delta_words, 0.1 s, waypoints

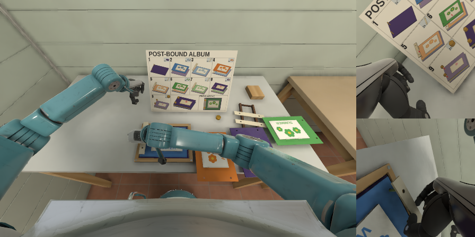R -155 484 248, 1 86 51, -100 0 2, 11, tips 16 27 106, 18 62 108, 6 45 65. L -195 431 441, -1 100 4, -22 4 -97, 29, tips 16 -16 107, 16 -77 108, 6 -44 74. Base. Head 0 54. Camera 1363, 0 81 58, 100 0 0

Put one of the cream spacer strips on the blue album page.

R left 2 tipnear 2 cw 1 close 4t500501499i501495497m500500500 L right 0 tipaway 0t500500500i500500500m500500500 B500500500 E503500
